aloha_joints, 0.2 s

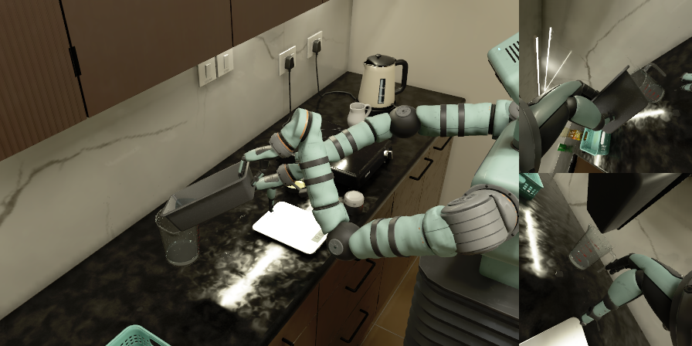R joints 90 5 -96 42 -128 21 -133, 636 157 128, 28 22 -93, 74 57 36, 81, tips 13 -10 103, 18 89 104, 3 90 105. L joints 56 11 -1 98 34 -149 85, 571 262 294, 9 26 -96, -80 -55 -22, 0, tips 12 -33 103, 17 -46 103, 3 -43 105. Torso joints 319. Camera -65 1087 1023, 49 -67 -56, -82 -58 -2
[0.976, 0.192, -0.024, 1.703, 0.586, -2.605, 1.489, 0.00, 0.012, -0.033, 0.103, 0.017, -0.046, 0.103, 0.003, -0.043, 0.105, 1.576, 0.090, -1.684, 0.742, -2.231, 0.367, -2.322, 1.00, 0.013, -0.010, 0.103, 0.018, 0.089, 0.104, 0.003, 0.090, 0.105, 0.319]

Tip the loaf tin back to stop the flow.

[0.908, 0.231, -0.111, 1.794, 0.544, -2.552, 1.512, 0.00, 0.020, -0.068, 0.080, 0.016, -0.038, 0.100, 0.005, -0.023, 0.089, 1.578, 0.096, -1.682, 0.752, -2.243, 0.371, -2.311, 1.00, 0.013, -0.010, 0.103, 0.018, 0.089, 0.104, 0.003, 0.090, 0.105, 0.318]
